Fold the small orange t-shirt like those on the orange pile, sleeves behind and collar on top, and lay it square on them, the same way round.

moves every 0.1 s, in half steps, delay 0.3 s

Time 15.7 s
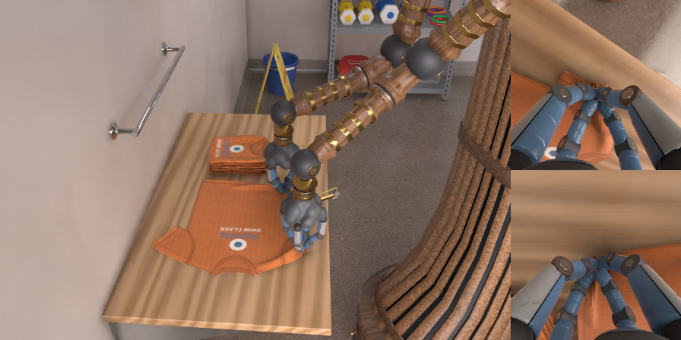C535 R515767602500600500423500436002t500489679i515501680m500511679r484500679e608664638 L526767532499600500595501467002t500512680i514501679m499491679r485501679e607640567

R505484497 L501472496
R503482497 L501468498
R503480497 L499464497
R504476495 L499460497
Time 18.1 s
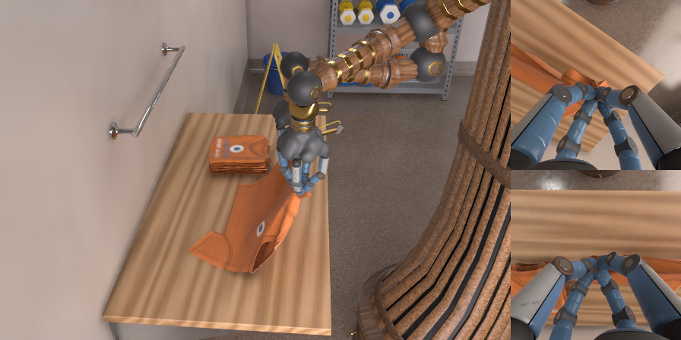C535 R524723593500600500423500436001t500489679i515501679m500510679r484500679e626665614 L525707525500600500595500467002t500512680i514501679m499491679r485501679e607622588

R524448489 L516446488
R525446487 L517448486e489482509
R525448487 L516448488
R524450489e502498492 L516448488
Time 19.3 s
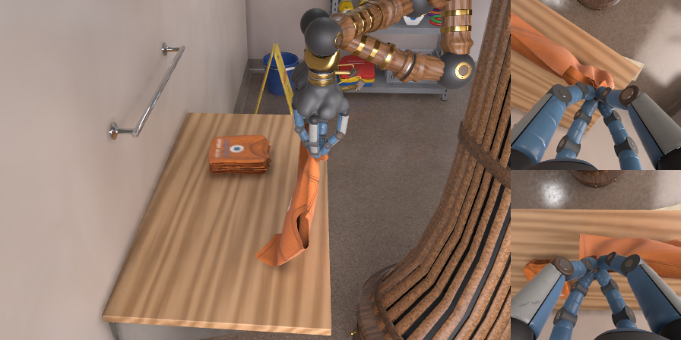C535 R538690586501600499423500436001t500489679i515501679m500510679r484500679e636655580 L534673518500600500595500467002t500512680i514501679m499491679r485500680e603606597

R524458491e506462441 L519456493e481448515
R521462492e505466451 L516462495e481452513
R519466493e504470459 L514466494e489472507
R516468495e503474465 L514468494e489470507
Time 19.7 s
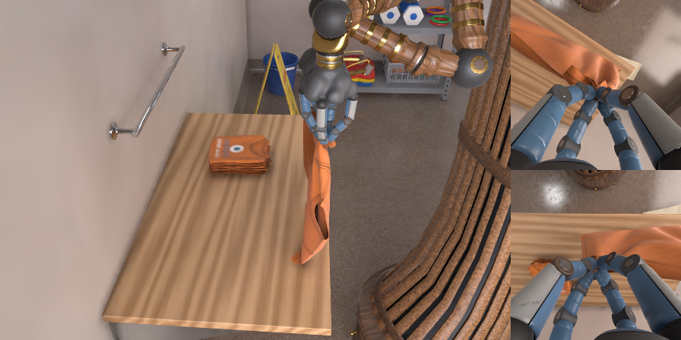C535 R543681585500600499423500436001t500489679i515501679m500510679r484500679e638646565 L538663517500600500595500467002t500512680i514501679m499491679r485500680e600596601

R516474495e501478471 L514474496e487460508
R514478496e501480477 L511478499e487458508
R511482497e500482479 L511482497e491472503
R509486499e499480477 L509484499
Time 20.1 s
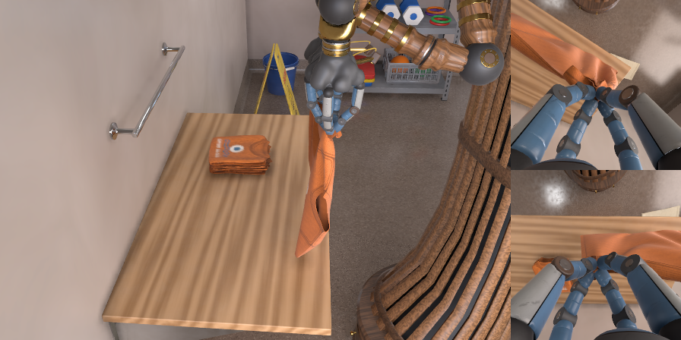C535 R546673583500600500423500436001t500489679i515501679m500510679r484500679e640640557 L541656516500600500595500467002t500512679i514501679m499491679r484500680e598588603

R507492498e499486483
L503496499
R504498499
Li465499474
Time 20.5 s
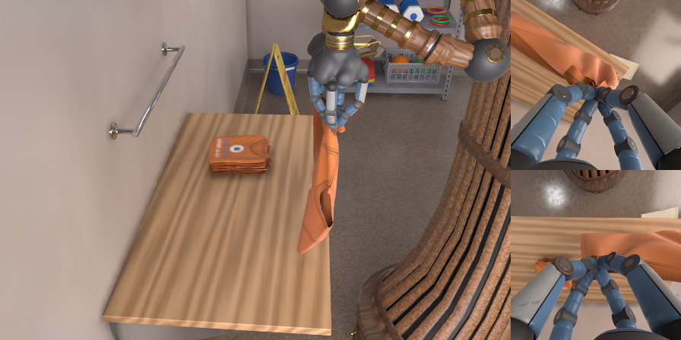C535 R547671583500600500423500436001t500489679i515501679m500510679r484500679e641636553 L542654516500600500595500467002t500512679i514501679m499491679r484500680e598584604

hold
hold
hold
hold
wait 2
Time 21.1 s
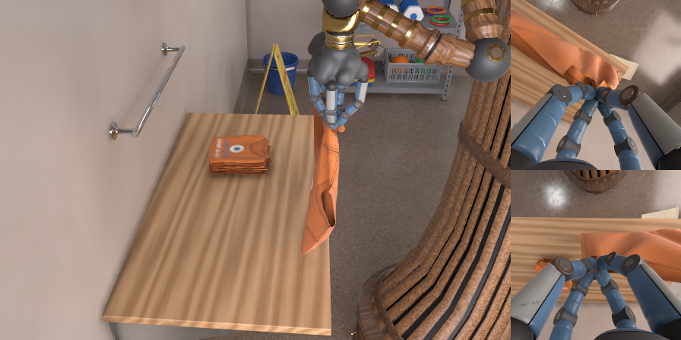C535 R548671583501600500423501436001t500489679i515501679m500510679r484500679e641636553 L542654515500600500595500467002t500512679i514501679m499491679r484500680e598584604

hold
hold
hold
hold
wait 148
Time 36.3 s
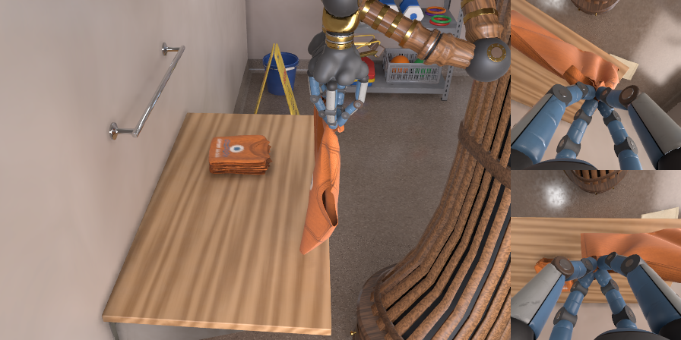C535 R548671583501600500423501436001t500489679i515501680m500510679r484500679e641636553 L542654515500600500595500467001t500512679i514501679m499491679r485500680e598584604

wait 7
Le493484502
Le487466502
Le486458504
Le488458505
L504498499e489462503
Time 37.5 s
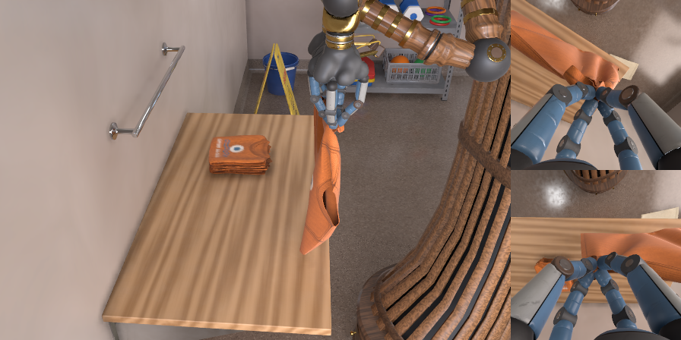C535 R548671583501600500423501436001t500489679i515501680m500510679r484500679e641636553 L542654515500600500595500467001t500512679i514501679m499491679r485500680e597581604

Re497492489 L510498501e493476502
Re498482480 L516498501
R504498499e498480479 L521498500
R506498500e500480479 L525496500
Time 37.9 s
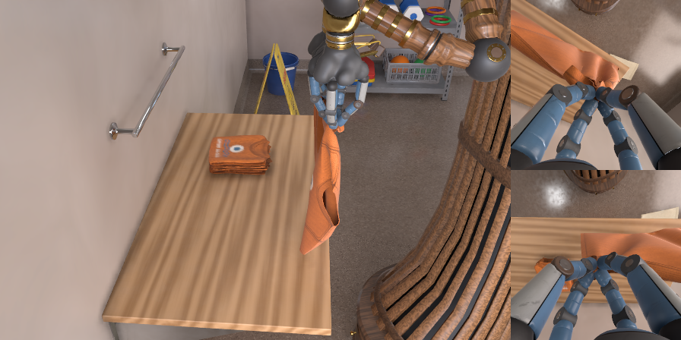C535 R548671583501600500423501436001t500489679i515501680m500510679r484500679e641636552 L542654516500600500595500467001t500512679i514501679m499491679r485500680e595573605

R506498500e500480479 L529498501
R507498498e500478479 L531498501
Re502478480 L534498500
R506500500e502480482 L535498501
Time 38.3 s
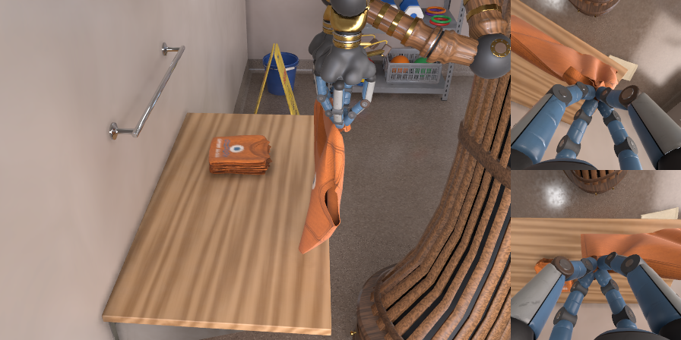C535 R548671583501600500423500436001t500489679i515501680m500510679r484500679e641631548 L547653516500600500595500468001t500512679i514501679m499491679r485500680e598573607

R508500500e502488488 L534498500e505482506
R508498500 L534500500e503476505
R507498498 L529498501e503478505
R509504499 L525504500e499480502
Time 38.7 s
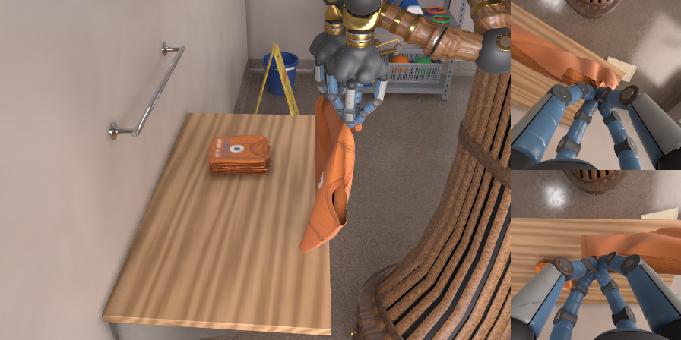C535 R549671583501600500423501436001t500489679i515501680m500510679r484500679e642627544 L554653516500600500595500467001t500512679i514501679m499491679r485500680e601572609

R509520499 L521522498e498498499
R508536500 L518538497
R508544500 L513544498
R506538500499500502500 L506540500
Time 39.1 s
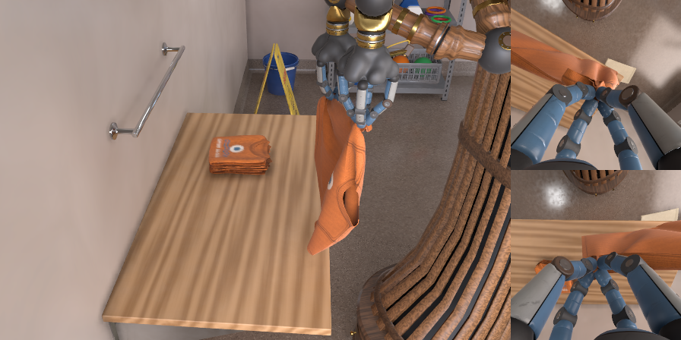C535 R551674583501600500423501436001t500489679i515501680m500510679r484500679e644627545 L559657516500600500595500468001t500512679i514501679m499491679r485500680e601568610

R502524501501500504500 L498526499
R496512501500500506500 L485512500
R491506501500500506500 L470504501
R485502502502500507500 L458502499
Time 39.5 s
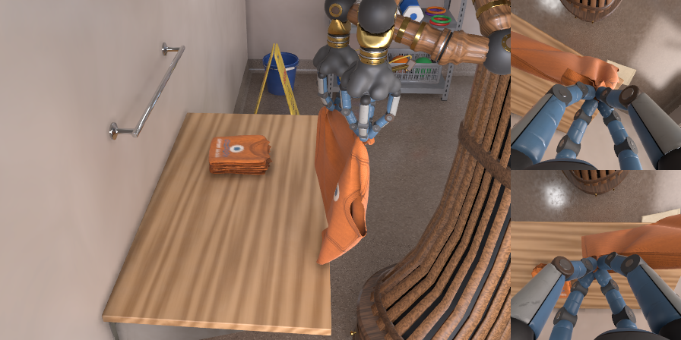C535 R551681583499600500423500436001t500489679i515501679m500510679r484500679e648629547 L560664515500600500595500467001t500512679i514501679m499491679r485500680e602574609

R479502502502500507500 L450502499e469494484
R476502503500500506500 L446502500
R476502503500500508500 L445502502
R476504503500500508500e487502500 L447502502
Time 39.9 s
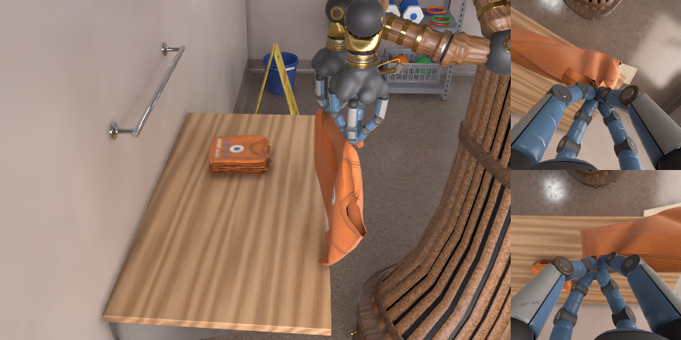C535 R547682583495600501423497436001t500489679i515501679m500510679r484500679e648630548 L551665515501600500595499468001t500512679i514501679m499491679r485500680e597574606

R479506502500500506500 L453504504
R479508502501500509500 L460508502
R476510503501500509500 L463510503501500504500
R474514504501500509500 L463514503
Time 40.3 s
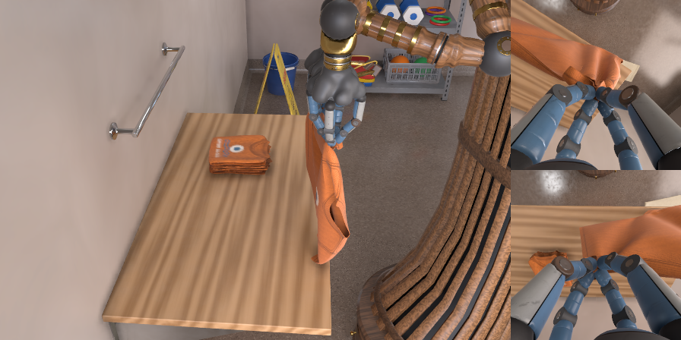C535 R540684584490599501424493436001t500489679i515501679m500510679r484500679e645631548 L538666516501600500595499468001t500512679i514501679m499491679r485500680e592574603

R472518504500500508500 L463518503501500504500e481506486
R470522503500500508500 L463522503e481506486
R470524503501500509500 L463524505501500504500
R468526502501500509500 L465526504
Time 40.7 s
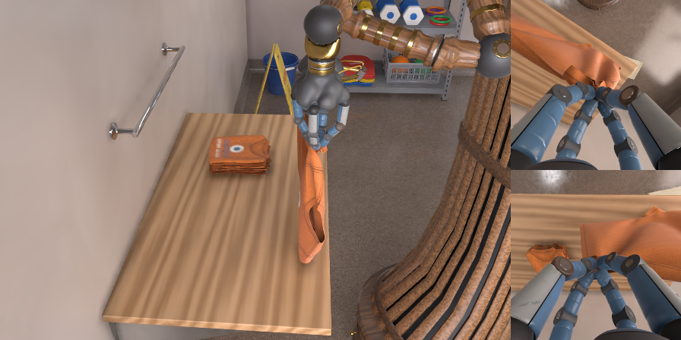C535 R535687584484599502424489436001t500489679i515501679m500510679r484500679e644633550 L530670516499600500595501468001t500512679i514501679m499491679r485500680e588576600

R469526505501500509500e486526523 L467526504
R470526503500500508500e488528526 L467526504499500504500
R470528503500500508500e487520521 L468526502501500504500
R470528503500500508500e487512515 L468526502
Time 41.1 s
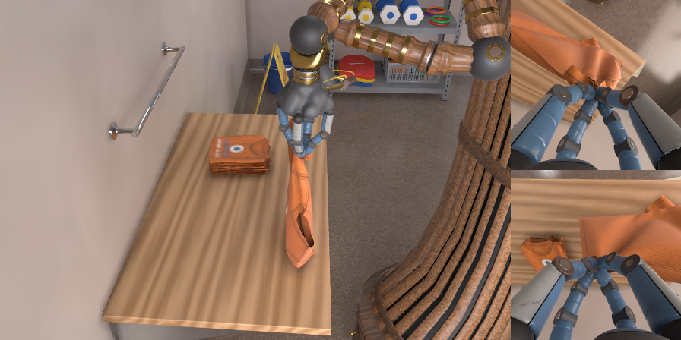C535 R526694585478598503425485436001t500489679i515501679m500510679r484500679e641637554 L521676517498600500595502468001t500512679i514501679m499491679r485500680e585579597

R470526503501500509500e486512512 L466528502501500504500
R472526502501500509500e486512512 L468528502
R472526502 L470526503
R472526504500500506500 L470524503
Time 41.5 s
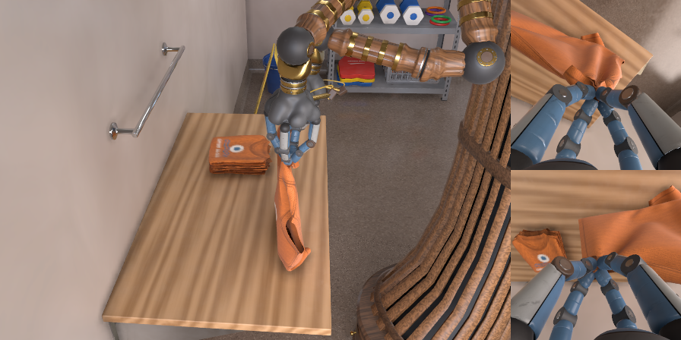C535 R519699586474597503426482436001t500489679i515501679m500510679r484500679e639640557 L514682518496600500595504468001t500512679i514501679m499491679r485500680e582582594

R472528504 L468526502
R474528502498498506500 L470528503501500504500e482514478
R472528502500500506500 L470528503e485512481
R474528502 L470528501e486516479
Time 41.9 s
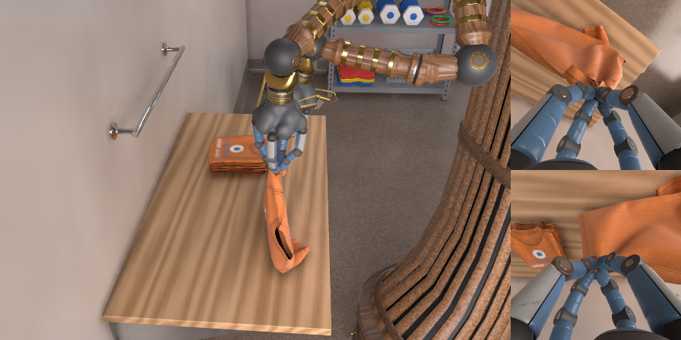C535 R512706586471596503426480436001t500489679i515501679m500510679r484500679e635643560 L506688519495600500595504468001t500512679i514501679m499491679r485500680e579586590

R474528502501500504500 L472528502e484518476
R474528502500498506500 L472528502e484516476
R477528501 L474526502501500504500e484516476
R480524504499500504500 L478524504e488516479
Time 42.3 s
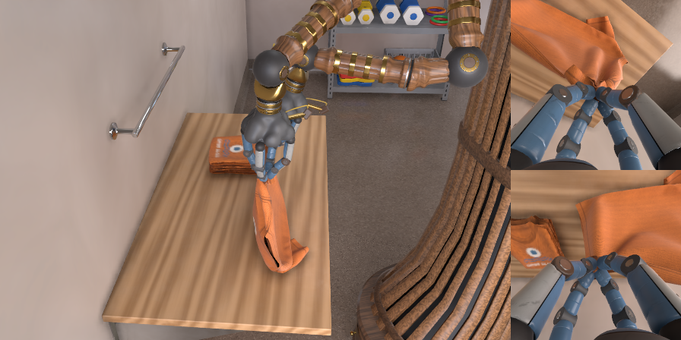C535 R506712587468595504427478436001t500489679i515501679m500510679r484500679e631645563 L499695519494600501594506468001t500512679i514501679m499491679r485500680e576589585

R482522503499500504500 L480522502e490516480
R485520502501500504500 L483520501e488514479
R485518500501500504500 L485518500e490512480
R487516500 L487516500e493512483
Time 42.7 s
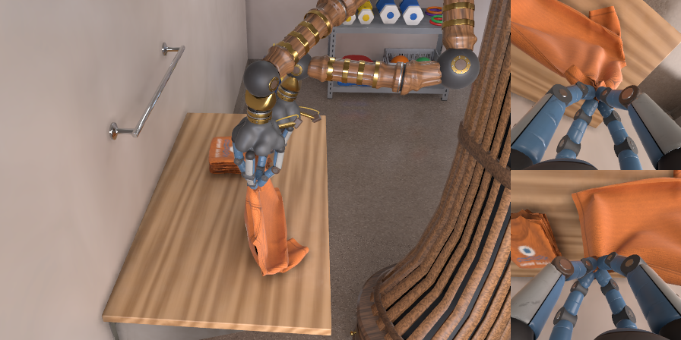C535 R500718587466594503428476435001t500489679i515501679m500510679r484500679e627647565 L493701520493600501594507468001t500512679i514501679m499491679r485500680e574592581

R489514501 L489514501e494508486
R493512502499500502500 L491512501
R496508501501500504500 L496508501499500502500
R496506501 L498506499
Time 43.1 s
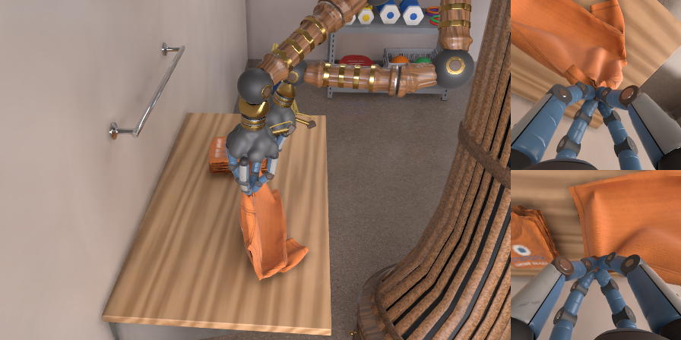C535 R497722588464593503428475435001t500489679i515501679m500510679r484500679e625648567 L490705520493600501594507468001t500512679i514501679m499491679r485500680e572594578

L500502500
hold
hold
hold
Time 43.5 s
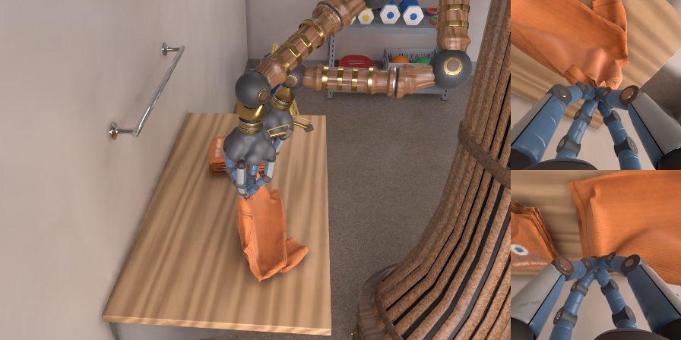C535 R495724588463593504429474435001t500489679i515501679m500510679r484500679e625648568 L488707520492600500594508468001t500512679i514501679m499491679r485500680e572596577

R503498499
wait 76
Re497516524
Re501530551
Re502534561
Re499532563
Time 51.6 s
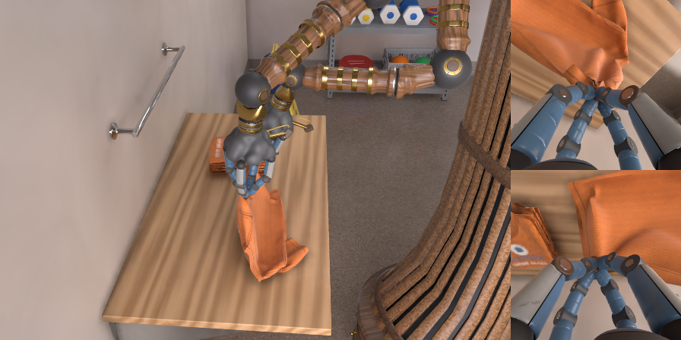C535 R495724588463593504428474435001t500489679i515501679m500510679r484500679e625650570 L488707520492600500594508468001t500512679i514501679m499491679r485500680e572596577

Re495530563
Re493528563
Re490526564
Re488524563
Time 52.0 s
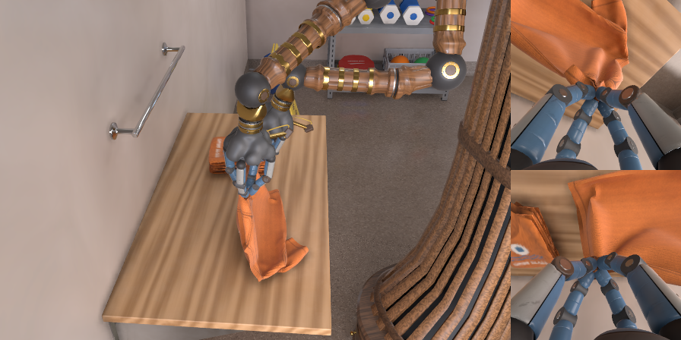C535 R495724588463593504428474435001t500489679i515501679m500510679r484500679e627657583 L488707520492600500594508468001t500512679i514501679m499491679r485500680e572595577

Re486520565
Re484518564
Re482514564
Re481512561
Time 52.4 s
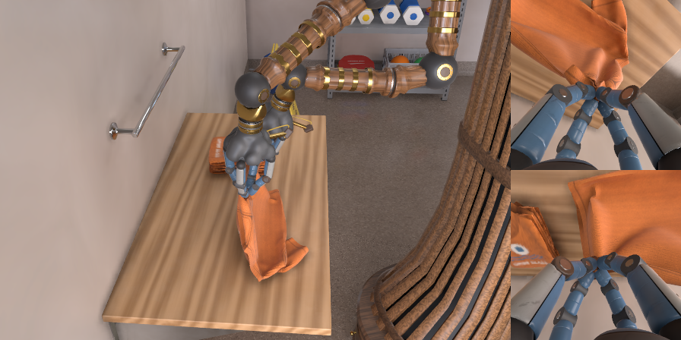C535 R495724588463593504428474435001t500489679i515501679m500510679r484500679e626662597 L488707520492600500594508468001t500512679i514501679m499491679r485500680e572596577

Re480510559
Re481508555
Re482504545
Re486502531
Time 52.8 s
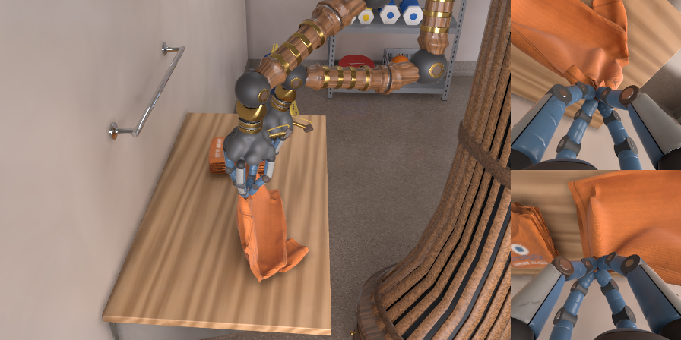C535 R495724588463593504428474435001t500489679i515501679m500510679r484500679e623665611 L488707520492600500594508468001t500512679i514501679m499491679r485500680e572596577

Re491502516
hold
hold
hold
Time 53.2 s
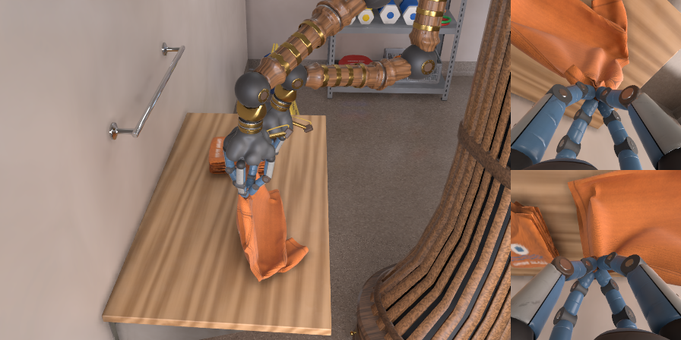C535 R495724588463593504428474435001t500489679i515501679m500510679r484500679e619666621 L488707520492600500594508468001t500512679i514501679m499491679r485500680e572596577

hold
hold
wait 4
R508500500
R511504499500500500500
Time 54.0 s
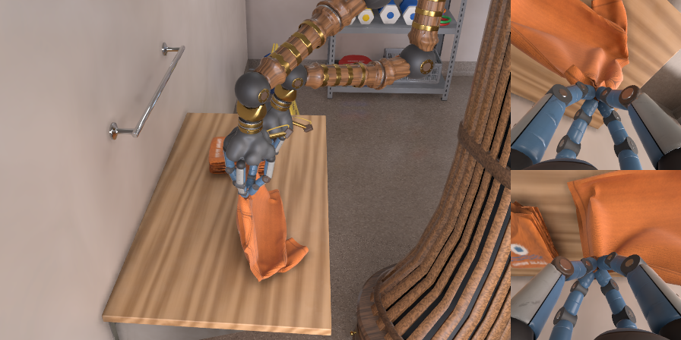C535 R495724588463593504428474435001t500489679i515501679m500510679r484500679e619666622 L488707520492600500594508468001t500512679i514501679m499491679r485500680e572596577

R512506502
R514506502
R514506502498500499500
R514506502e492498527
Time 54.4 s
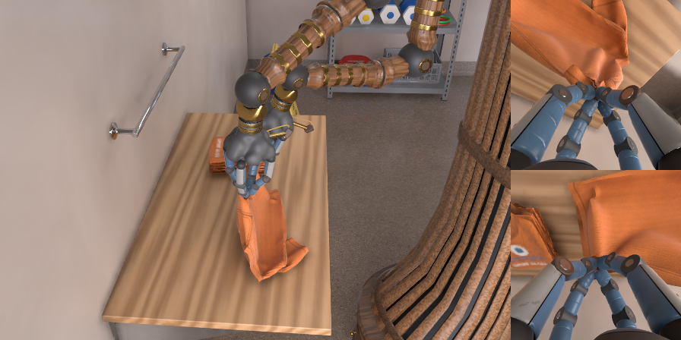C535 R496725588463593504428474435001t500489679i515501679m500510679r484500679e618666626 L488707520492600500594508468001t500512679i514501679m499491679r485500680e572596577

R511504504e485496535
R510502503e475494545
R506498502e469492547
Re462488549
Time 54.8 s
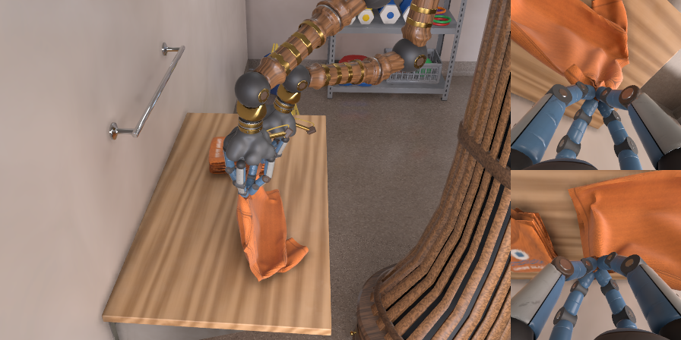C535 R498727588463593503428474436001t500489679i515501679m500510679r484500679e615665637 L488707520492600500594508468001t500512679i514501679m499491679r485500680e572595577

R499492502e458484548
R496490501e450480553
R494488498e451482543
R495488494e456484532
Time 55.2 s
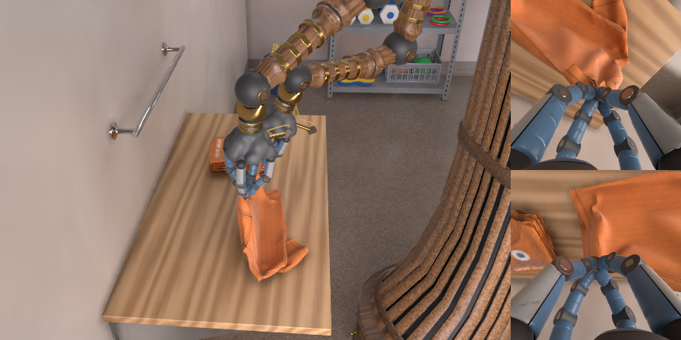C535 R498726589463593503428474436001t500489679i515501679m500510679r484500679e609663648 L488707520492600500594508468001t500512679i514501679m499491679r485500680e572596577

R495488494e462484526
R495490496e469486518
R499492497e477490512
hold
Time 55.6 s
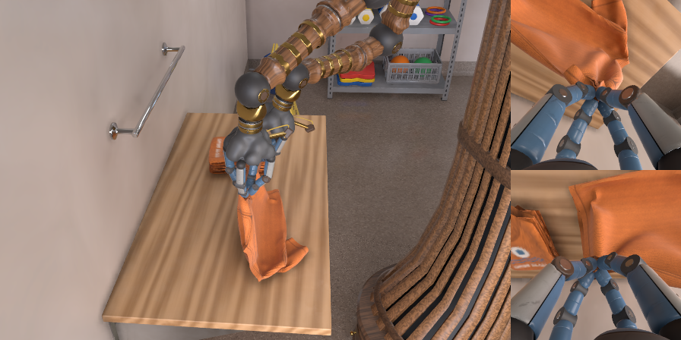C535 R496724588463593503428474435001t500489679i515501679m500510679r484500679e600659656 L488707520492600500594508468001t500512679i514501679m499491679r485500680e572596577

hold
R503498499
hold
R503498499501500503500
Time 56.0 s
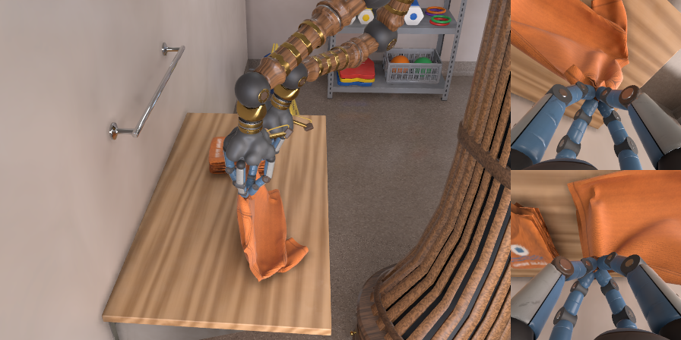C535 R495723588463593503428474435001t500489679i515501679m500510679r484500679e598658657 L488707520492600500594508468001t500512679i514501679m499491679r485500680e572595577

hold
hold
R503498499500500500500 B503499500
B511497500
B522494500
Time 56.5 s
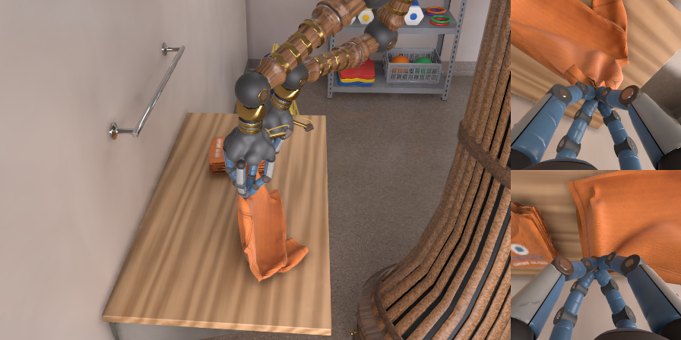C535 R495723588463593503429473435001t500489679i515501679m500510679r484500679e598658657 L488707520492600500594508468001t500512679i514501679m499491679r485500680e572595577

B530491500
B535490499
B536490499
B534490500
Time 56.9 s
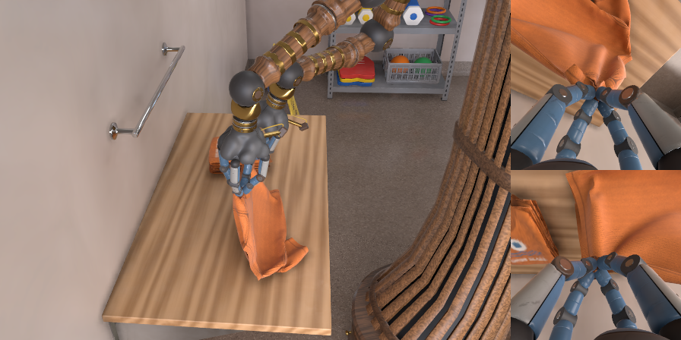C535 R485723589463593503428473435001t500489679i515501679m500510679r484500679e589658658 L478707521492600500594508468001t500512679i514501679m499491679r485500680e563596577

B527492500
B517495500
hold
hold
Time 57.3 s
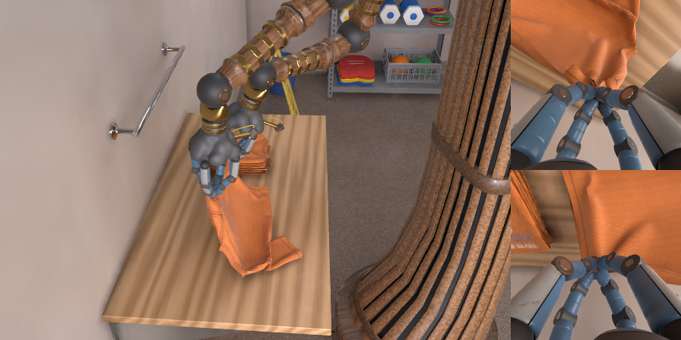C535 R470724590463593503428474435001t500489679i515501679m500510679r484500679e575658659 L463707523492600500594507467001t500512679i514501679m499491679r485500680e549595579

hold
hold
hold
hold
